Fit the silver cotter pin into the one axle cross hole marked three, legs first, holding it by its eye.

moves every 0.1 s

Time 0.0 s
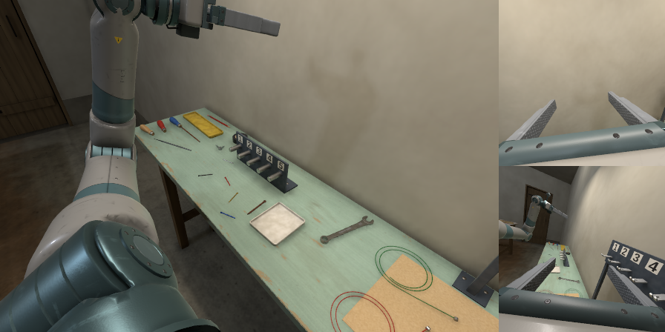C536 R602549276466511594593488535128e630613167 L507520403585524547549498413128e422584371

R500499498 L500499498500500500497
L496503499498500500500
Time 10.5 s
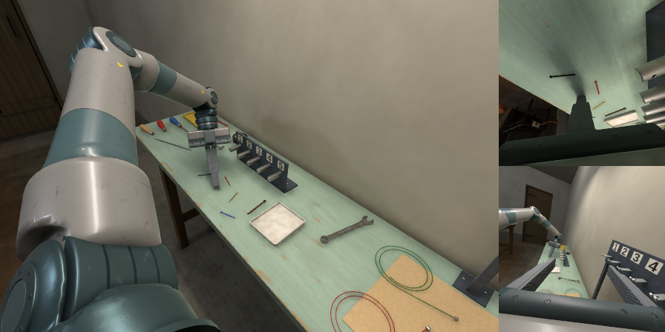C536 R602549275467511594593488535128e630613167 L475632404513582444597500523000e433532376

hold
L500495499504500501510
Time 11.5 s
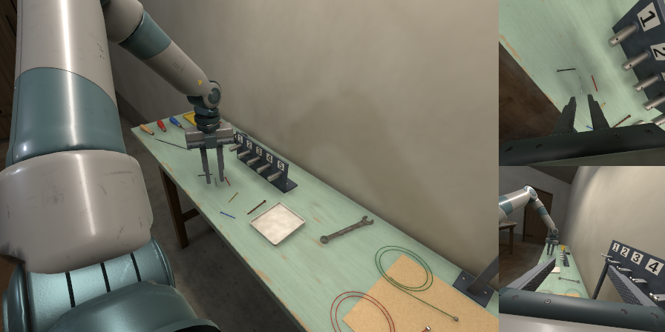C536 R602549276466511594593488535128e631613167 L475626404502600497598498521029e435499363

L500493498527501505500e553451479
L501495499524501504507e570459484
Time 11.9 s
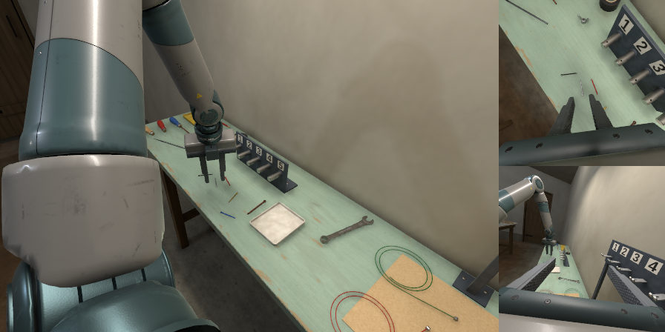C536 R602549276467511594593488535128e630613167 L475625404497597524598499519036e456483356

L501499495507500502500e531493497
L499500496506500501500e513498499
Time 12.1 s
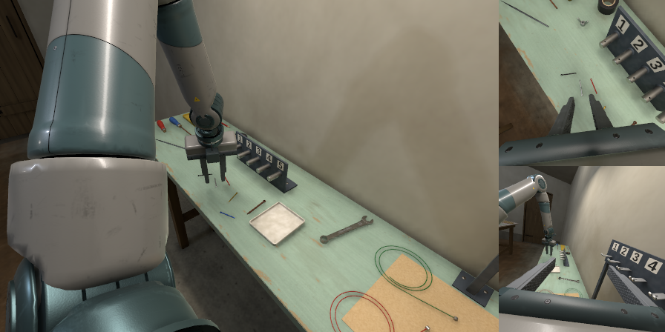C536 R602549275467511594593488535128e630613167 L475625403496596528598499519036e463482355

L499500498507500501500e497501501
L500499499508500501500e482505503
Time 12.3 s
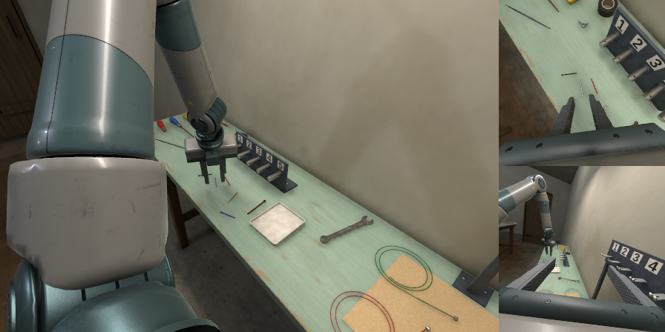C536 R602549275467511594593488535128e630613167 L475625403495595532598499518036e462481355

L501498500508500501500
L501498500508500501500
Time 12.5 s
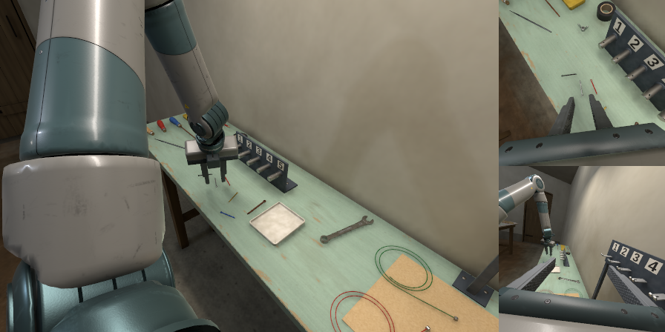C536 R602549275467511594593488535128e630613167 L475625403495593537598498518036e457483355

L500499499508500502500
L500499498510501502504
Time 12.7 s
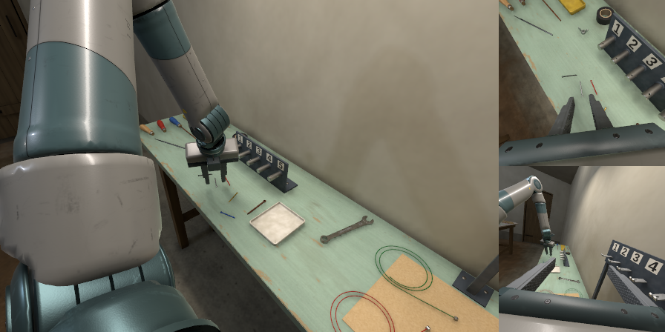C536 R602549275466511594593488535128e630613167 L475625403494591540598499518036e452485356

L500499498515501504500e464529515
L500499497518501504500e460540520
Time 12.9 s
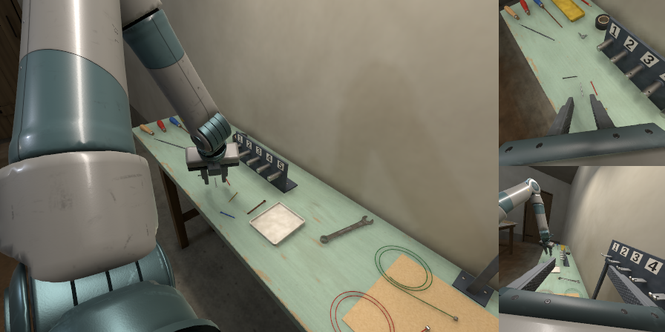C536 R602549276466511594593488535128e630613167 L475625403492586550598500517040e445489358

L501500497517500503500e469540521
L501499498512500502500e481531516
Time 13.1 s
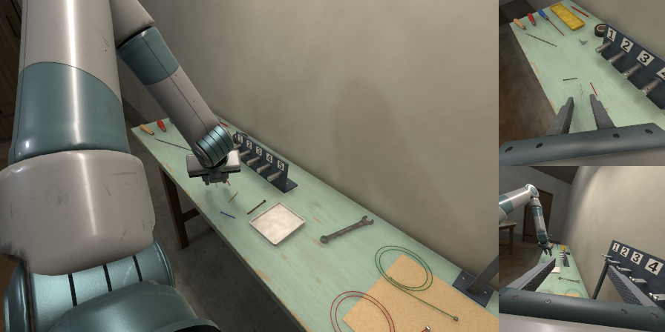C536 R602549275466511594593488535128e631613167 L476625402490581558599499517040e439496362

hold
hold
